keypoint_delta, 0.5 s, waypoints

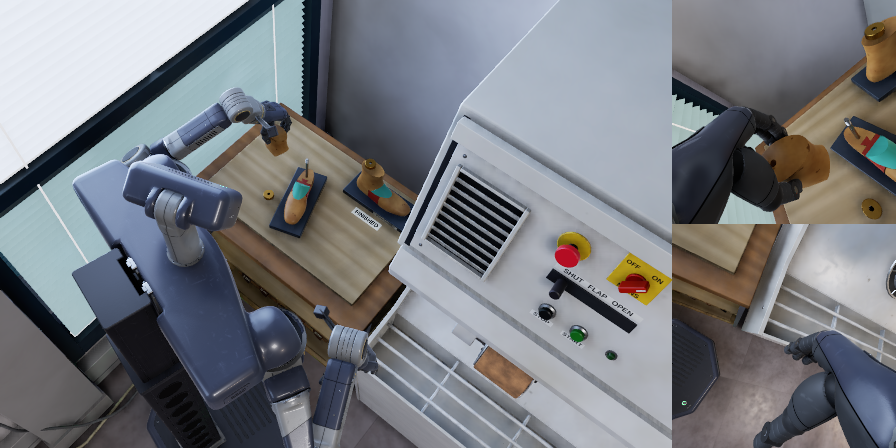R 93 1428 440, -34 91 -25, 73 42 53, 96, tips 15 -12 123, 21 106 124, 4 106 125, -13 107 122, -28 104 102. L -93 1435 1119, 0 100 0, -69 0 -72, 40, tips 14 -20 124, 23 -75 125, 6 -74 125, -10 -43 56, -22 -42 51. Base. Camera 1666, 5 86 50, 100 -6 0

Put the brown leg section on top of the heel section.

R500500499501500501501500501 L528484487501501524501501476t502479495i499512498m501511497r500500500l500500500 B500500500
